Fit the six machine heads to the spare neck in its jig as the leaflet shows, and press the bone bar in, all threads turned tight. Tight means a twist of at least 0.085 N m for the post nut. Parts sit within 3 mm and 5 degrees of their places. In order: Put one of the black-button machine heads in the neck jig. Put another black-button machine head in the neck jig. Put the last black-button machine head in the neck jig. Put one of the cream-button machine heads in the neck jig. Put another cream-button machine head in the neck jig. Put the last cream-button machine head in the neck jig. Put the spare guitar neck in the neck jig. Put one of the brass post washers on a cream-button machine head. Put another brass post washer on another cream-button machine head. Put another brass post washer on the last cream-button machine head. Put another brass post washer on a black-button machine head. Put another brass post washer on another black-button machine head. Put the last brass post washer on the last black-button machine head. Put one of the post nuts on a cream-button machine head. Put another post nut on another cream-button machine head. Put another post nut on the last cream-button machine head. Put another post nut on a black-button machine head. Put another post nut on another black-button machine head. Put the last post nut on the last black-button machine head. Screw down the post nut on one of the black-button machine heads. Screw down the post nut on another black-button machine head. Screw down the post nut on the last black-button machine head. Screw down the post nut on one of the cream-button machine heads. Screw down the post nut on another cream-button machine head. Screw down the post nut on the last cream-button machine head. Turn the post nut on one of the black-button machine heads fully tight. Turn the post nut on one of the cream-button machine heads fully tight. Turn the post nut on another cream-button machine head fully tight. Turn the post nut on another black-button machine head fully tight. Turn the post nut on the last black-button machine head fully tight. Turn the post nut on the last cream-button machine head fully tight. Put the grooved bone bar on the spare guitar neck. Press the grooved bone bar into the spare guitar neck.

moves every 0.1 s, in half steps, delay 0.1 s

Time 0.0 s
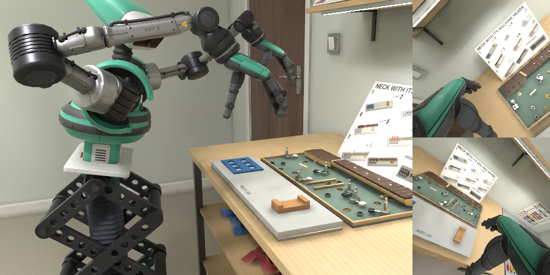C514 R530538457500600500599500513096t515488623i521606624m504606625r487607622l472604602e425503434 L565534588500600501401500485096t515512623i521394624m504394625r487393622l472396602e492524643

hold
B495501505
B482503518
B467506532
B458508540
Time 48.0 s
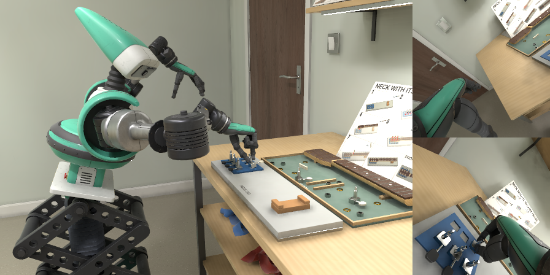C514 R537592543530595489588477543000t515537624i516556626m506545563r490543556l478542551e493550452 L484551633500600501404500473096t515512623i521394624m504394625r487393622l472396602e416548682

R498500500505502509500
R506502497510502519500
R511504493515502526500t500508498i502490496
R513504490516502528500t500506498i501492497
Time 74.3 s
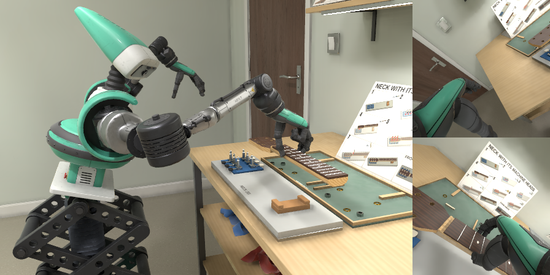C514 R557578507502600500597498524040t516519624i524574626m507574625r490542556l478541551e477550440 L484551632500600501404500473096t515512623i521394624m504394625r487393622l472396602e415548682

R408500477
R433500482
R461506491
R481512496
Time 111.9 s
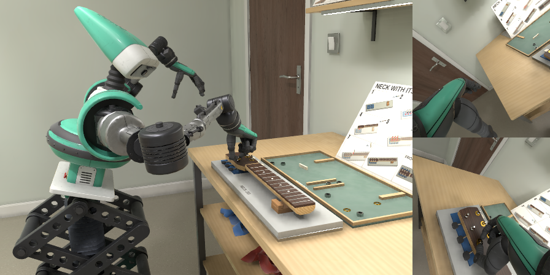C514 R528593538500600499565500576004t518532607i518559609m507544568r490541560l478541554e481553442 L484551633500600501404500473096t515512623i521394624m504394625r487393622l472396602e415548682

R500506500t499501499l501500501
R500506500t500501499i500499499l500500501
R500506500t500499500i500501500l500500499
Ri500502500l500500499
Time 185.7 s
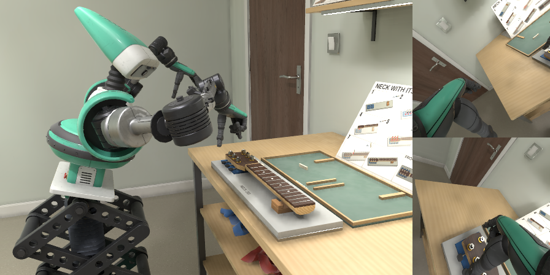C514 R523580557500600501564499577070t515488623i515602625m507544574r490540566l478539559e494541454 L484551633500600501404500473096t515512623i521394624m504394625r487393622l472396602e415548682

R498500500498462500500t500513501i500489500
R498500500500446500500i500490499
R500500498500434500500i500488500
R500500500500426500500t500503498i500488500
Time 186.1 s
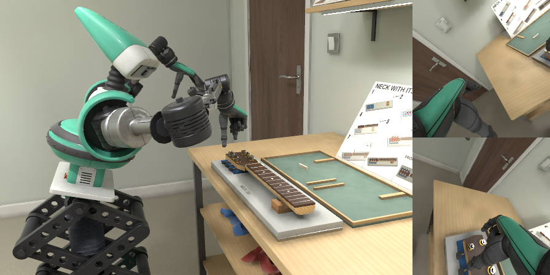C514 R522580557500600500538500593046t515504626i515586625m507544574r490540566l478539559e494544454 L484551633500600501404500473096t515512623i521394624m504394625r487393622l472396602e415548682

R500500500500420500500t500508499i500488500e519508520
R500500500500418500500t500510500i500488500
R500498500500418500500t500511500i500490500
R500500500500418502500t500511500i500495500
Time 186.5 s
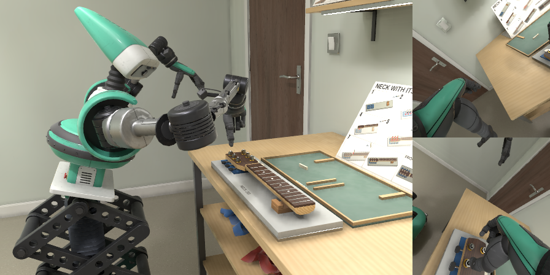C514 R522580557500600500484500599030t515512625i515571625m507544574r490540566l478539559e499546459 L484551633500600501404500473096t515512623i521394624m504394625r487393622l472396602e415548682

R500500500500418500500t500510500i500497500
R500500500500418500500t500511500e536504560
R500500502500420500500t500501499i500495499m500500499l501500500
R498502502500428500500t500504498i501492498m500500497r500501498l501500498
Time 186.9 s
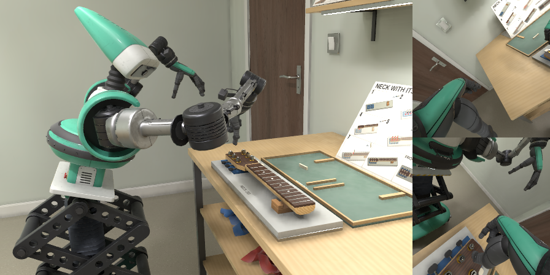C514 R522580557500600501439499579017t515523625i515567625m507544574r490540566l478539559e504548467 L484551632500600501404500473096t515512623i521394624m504394625r487393622l472396602e415547682

R498508500500436500500t499500500i499500500m499500500r500500501l501500501
R500516500498450498500t500505500i500499500m499500500r501500500l501500500
R500524500498462500500t500507499i500498499m500500498r500500498l500500498e512504531
R500524500498478500500t500501500i500502500m500500501r500500501l500500501
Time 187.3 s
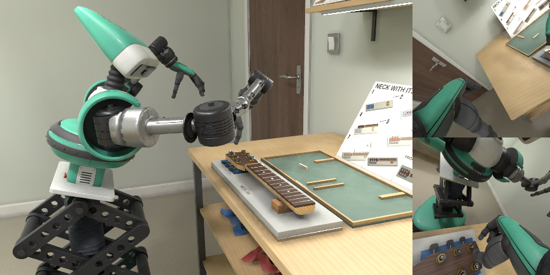C514 R522581557500600501411499545013t515526624i515563625m506544573r490540566l479539559e509549478 L484551633500600501404500473096t515512623i521394624m504394625r487393622l472396602e415547682

R500516500500490500500t500499501l500500501
R500508500500496498500m500500502r500500502
Ri499502501
hold
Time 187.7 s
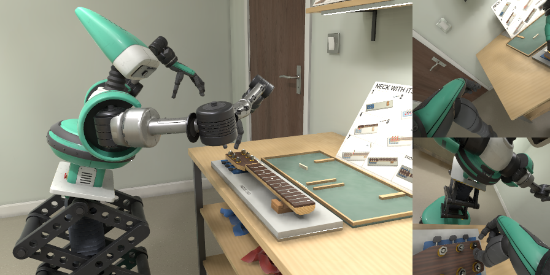C514 R522585557500600501406500535012t515527624i516565625m506544574r490540566l479539559e510550480 L484551633500600501404500473096t515512623i521394624m504394625r487393622l472396602e415548682

hold
hold
R500504500
R500508500
R500516498
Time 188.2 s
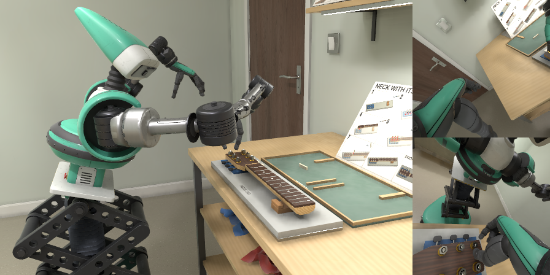C514 R522586557500600500406500535013t515527625i515566626m506544574r490540566l479539559e510550480 L484551633500600501404500473096t515512623i521394624m504394625r487393622l472396602e415548682

R500520498t500504500i500496500
R498518500t500506500i501494500
R498512500t500506500i501494500
R500506500t500505500i501494500
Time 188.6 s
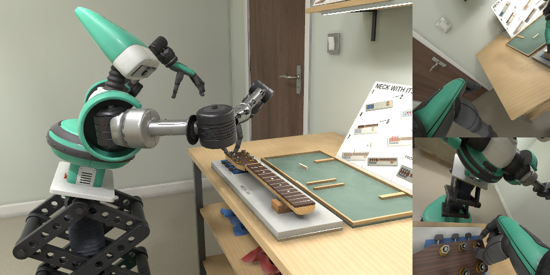C514 R522590557500600500406500535006t515532625i516561626m506544574r490540566l479539559e510552480 L484551633500600501404500473096t515512623i521394624m504394625r487393622l472396602e415548682

Rt500501500i501494500
Rt500502499i500498499
Rt500507498i501493498m500500499r500500499
Rt501513496i502489496m500500497r500500497l500500497
Rt501516495i502486495
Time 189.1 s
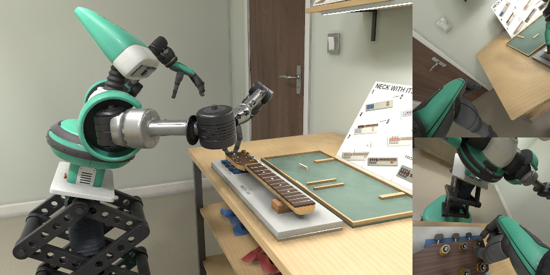C514 R522590557500600500406500535004t515533625i516559626m506544574r490540566l479539559e510552480 L484551633500600501404500473096t515512623i521394624m504394625r487393622l472396602e415548682

Ri502486494m500500497r500500497l501500497
R498500500500516500500i502485494m500500497r500500497l501501498
R498500500500544500500t501515495m500500497r500500497l501501498e485496462
R500498500500576500500m500500497r500500497l500500498
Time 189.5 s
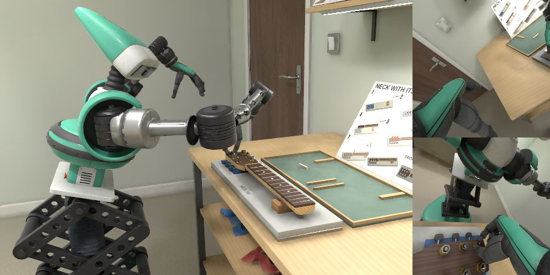C514 R522590557500600500409500541002t515534624i516557625m506544570r490540562l479540555e509552477 L484551633500600501404500473096t515512623i521394624m504394625r487393622l472396602e415548682

R502498500500604500500i502486495m500500497r500500497l500500498
R500500500502620500500e450492407
R502500500502626500500t504515495m500500497r500501497l500501498
R502500498502622500500
